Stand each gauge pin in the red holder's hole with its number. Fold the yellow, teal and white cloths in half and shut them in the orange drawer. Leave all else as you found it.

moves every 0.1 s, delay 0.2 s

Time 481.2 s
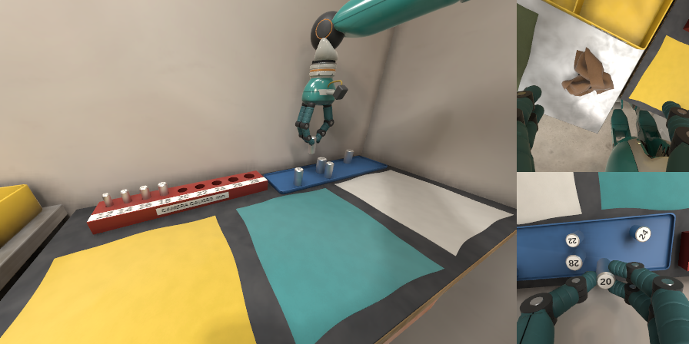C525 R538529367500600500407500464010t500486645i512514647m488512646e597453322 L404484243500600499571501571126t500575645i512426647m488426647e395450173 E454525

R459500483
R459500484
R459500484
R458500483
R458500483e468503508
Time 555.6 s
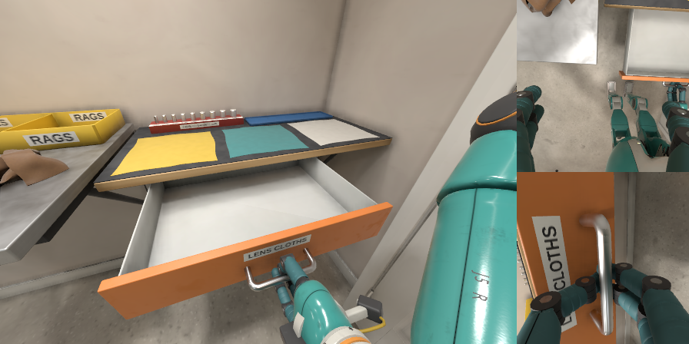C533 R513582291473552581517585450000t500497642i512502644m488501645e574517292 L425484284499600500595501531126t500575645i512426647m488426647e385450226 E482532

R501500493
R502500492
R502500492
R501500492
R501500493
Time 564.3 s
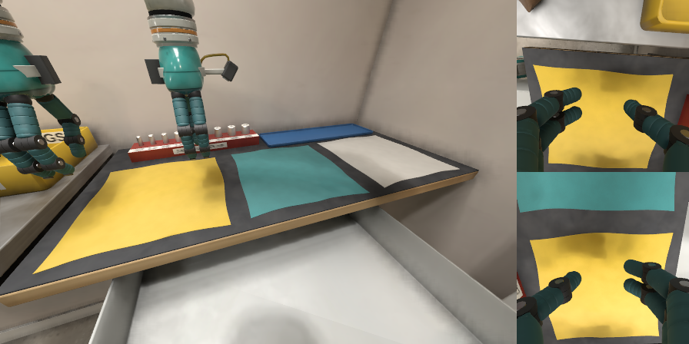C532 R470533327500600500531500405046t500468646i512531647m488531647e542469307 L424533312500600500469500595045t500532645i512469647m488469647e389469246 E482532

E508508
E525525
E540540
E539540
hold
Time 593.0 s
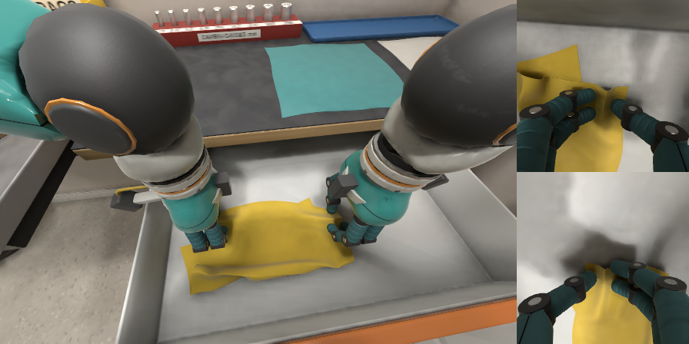C558 R531574274500600498514498401014t500485645i512516646m488516646e601489285 L480575272501600498486502599014t500516646i512485646m488486647e409494269 E492557

Rt500503501i500495500m500496501 Lt500495500m500505500
Rt500504501i500495500m500496501 Lt500495500i500505500m500505500
Rt500505500i500494500m500495500 Lt500495500i500505500m500505500
Rt500505500i500495500m500495500 L500503499t500495500i500505500m500505500
Rt500505500i500494500m500495500 Lt500495500i500505500m500505500
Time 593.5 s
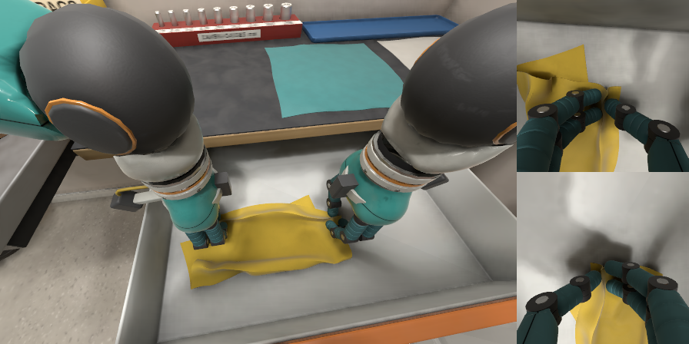C558 R531574274500600498514498401002t500491645i512509647m488510647e601489285 L480575272501600498486502599001t500510646i512491646m488493646e409494269 E492557

Rt500501500i500493500m500494500 L500503499i500506500m500506500
Ri500493499m500494499 L500503499t500499499i500506499m500502499
R501503500t500503499i500496499m500495499 L499502499t500490496i500507497m500507497
R501502501t500516492i500488493m500489494 Lt500477487i500516491m500517491
Rt500528484i500479488m500480489 Lt500467478i500524485m500525485
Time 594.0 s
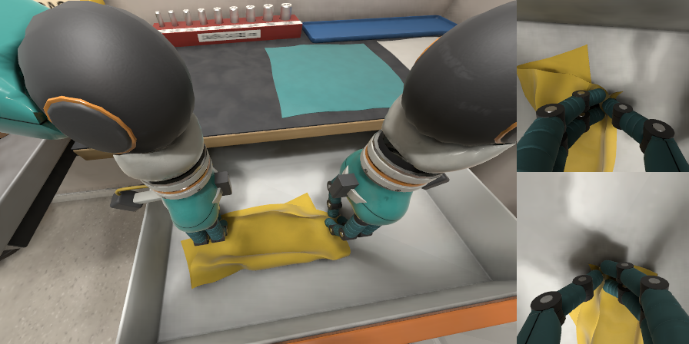C558 R531574274500600498514498401000t500491647i512505648m488506648e601489285 L480575272501600498486502599000t500508647i512495648m488495648e409494269 E492557

Rt500535475i500472482m500474483 L500502500t500465476i500526484m500528483
Rt500534476m500475484
Rt500533477m500475485 Li500524485m500527484
R501502500t500531478 L499502500t500468477
R501502500i500474484
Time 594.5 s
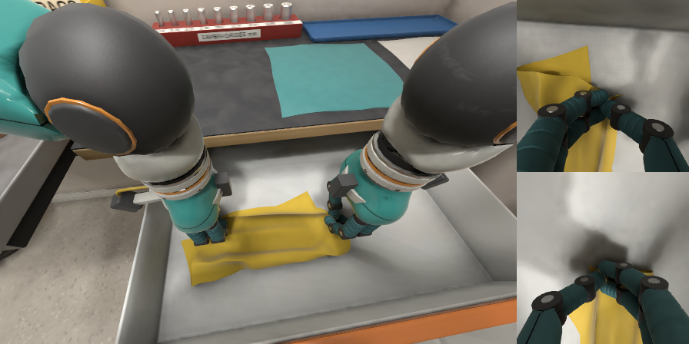C558 R531574274500600498514498401000t500495645i512503647m488503646e601489285 L480575271501600498486502599000t500505645i512498646m488497646e409494269 E492557

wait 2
R501500500 L499500500
R500497500501500500500 L500498500501500501500
R499494500 L500494500
R499491501 L500491500501500500500
R498489501 L500489500
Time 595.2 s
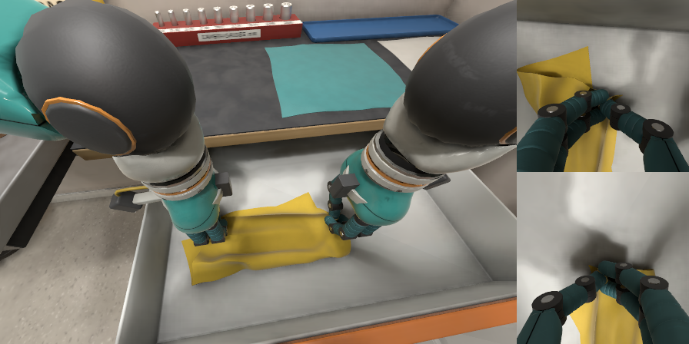C557 R532574272500600499514499401000t500496645i512503647m488503646e602489284 L481574269500600498486502599000t500505645i512498646m488497646e410493267 E492557

R498488502 L500489500
R498488503 L499488501
R498489503 L499488501
R497489503 L498488501
R497488503 L499488500500500500500
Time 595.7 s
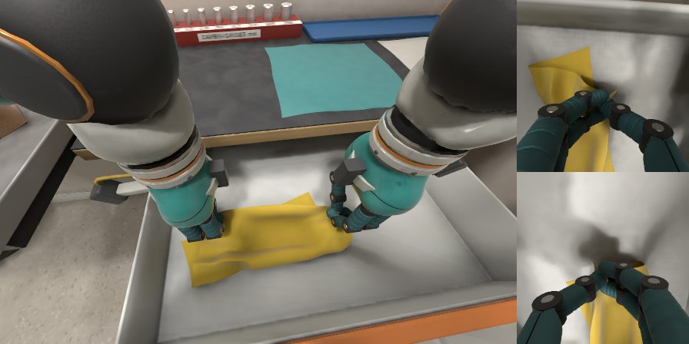C558 R530567275500600499514499401000t500496645i512503647m488503646e601486286 L480568272500600499486501599000t500505645i512498646m488497646e408490270 E492557

R497488503 L499488500i500523486
R498489503 L499489501
R498489503 L498489501
R498488503 L498488500
R497488503 L499488500
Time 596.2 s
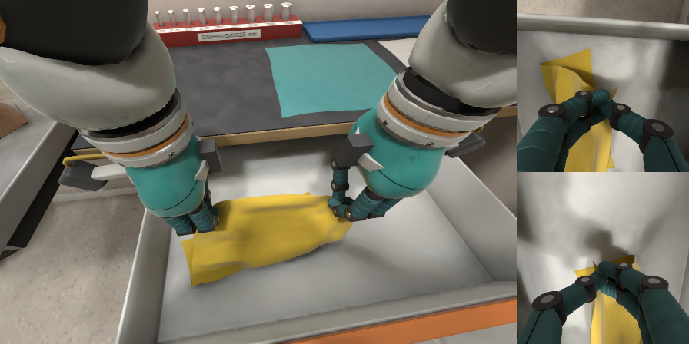C558 R529561277500600499514499401000t500496645i512503647m488503646e600482288 L479561272500600500486500599000t500505645i512499645m488497646e407487271 E492557

R497489503 L499488501
R498489503 L499488501
R498489503 L499488501
R498490503 L499490500
R498492503 L499492500
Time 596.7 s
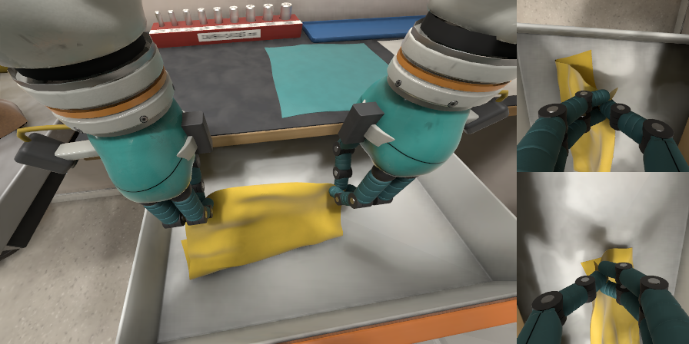C558 R527554278500600499514499401000t500496645i512503647m488503646e600478289 L479554272500600500486500599000t500505645i512499645m488497646e405483272 E492557

R499495502 L499495500e499493502
R499497501 L499497501
hold
hold
hold
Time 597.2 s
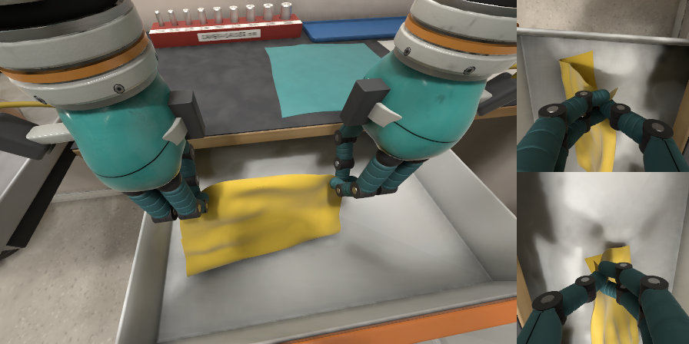C558 R527551280500600499514499401000t500496645i512503647m488503646e599475290 L478551273500600500486500599000t500505645i512499645m488497646e404479272 E492557

hold
R500497501 L500497500
R500494502 L500494501
R499490503 L499490503
R498488504 L498488504
R498486505 L498486505
R499485505 L498485505500500500500
